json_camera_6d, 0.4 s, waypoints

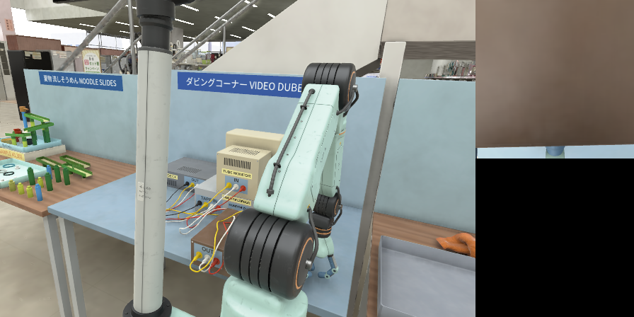R 239 365 894, -6 95 30, 85 -11 52, 25, tips 0 -19 132, 18 11 133, -18 11 133. Base. Camera 622, 4 -96 -29
{"arm": {"position": [0.239, 0.365, 0.894], "rotation": [-0.526, -0.281, 0.803, 0.849, -0.112, 0.517], "gripper": 0.025, "thumb": [0.000, -0.019, 0.132], "index": [0.018, 0.011, 0.133], "middle": [-0.018, 0.011, 0.133]}, "base": [0.000, 0.000, 0.000]}

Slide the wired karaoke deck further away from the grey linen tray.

{"arm": {"position": [0.207, 0.358, 0.914], "rotation": [-0.529, -0.278, 0.801, 0.847, -0.116, 0.519], "gripper": 0.025, "thumb": [0.000, -0.021, 0.133], "index": [0.018, 0.011, 0.133], "middle": [-0.018, 0.011, 0.133]}, "base": [0.000, 0.000, 0.000]}
